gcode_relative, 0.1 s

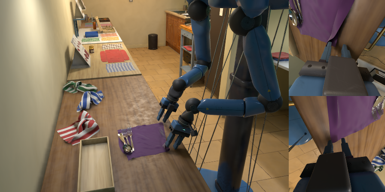R 313 -96 832, 44 0 -90, 90 -1 44, 30. L 332 152 829, 44 0 -90, -90 -1 -44, 35. Base. Camera 647 1065 1540, -18 -89 -42, -98 21 -2

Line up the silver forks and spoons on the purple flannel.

T1 G91 G1 X2.2 Y1.5 Z12.1 A-0.2 B2.6 C0.0 S29.8
T2 G91 G1 X-0.7 Y4.5 Z12.7 A-0.6 B3.1 C2.7 S35.0
